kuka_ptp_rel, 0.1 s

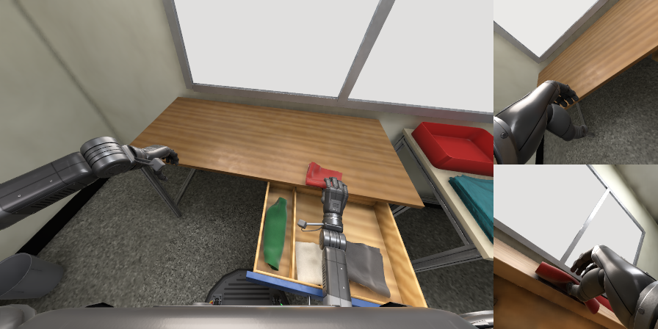R joints -14 -5 16 99 -7 20 6, 453 -326 881, 89 -24 -40, 39 -10 92, 23, tips 15 26 124, 21 63 125, 4 64 125, -12 61 122, -28 70 110. L joints 50 71 -56 124 50 -61 44, 439 273 993, 8 -2 -100, -97 21 -8, 56, tips 15 -11 125, 21 -82 125, 4 -83 126, -13 -83 121, -27 -85 109. Torso joints 356. Base. Head 0 49. Camera 71 2 1445, 66 0 -75, 0 -100 0

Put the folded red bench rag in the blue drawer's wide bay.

R: PTP_REL {A1 -0.11, A2 0.24, A3 -0.21, A4 -0.38, A5 0.80, A6 0.58, A7 -0.73}
R: GRIP(14.6)
R: SET_index({index_x 0.0, index_y -1.6, index_z 0.0})
R: SET_middle({middle_x 0.0, middle_y -1.6, middle_z 0.0})
R: SET_ring({ring_x 0.0, ring_y -1.9, ring_z -0.5})
R: SET_little({little_x 0.5, little_y -2.3, little_z 0.0})
